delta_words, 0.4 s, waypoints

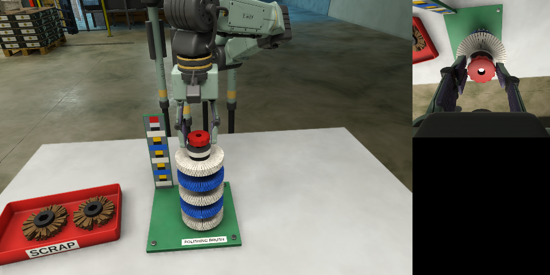R -24 293 465, 0 100 0, 100 0 -2, 52. Base. Camera 563, -1 54 84, 100 3 0

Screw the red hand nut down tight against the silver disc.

R up 1 ccw 52 B500500500
